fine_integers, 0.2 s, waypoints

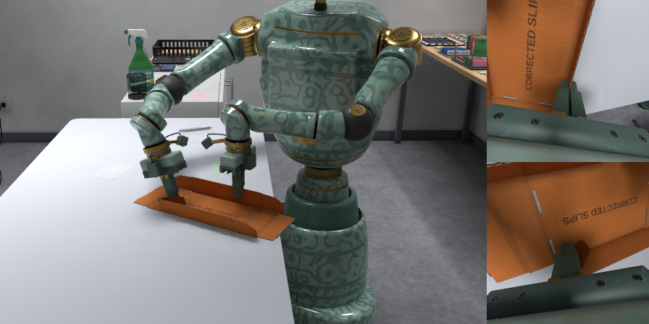R 596 -183 789, -1 34 -94, 0 94 34, 0. L 490 -53 794, 0 0 -100, -100 1 0, 1. Base. Camera 1640 592 1405, -81 -45 -37, -48 88 0
59579,-18285,78884,-28,-30891,-5349,0,49042,-5326,79355,-22068,22338,86,132,0,0,0

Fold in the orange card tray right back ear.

58024,-22032,78919,-27,-30892,-5388,0,49058,-5297,79185,-22065,22341,17,0,4,3,4
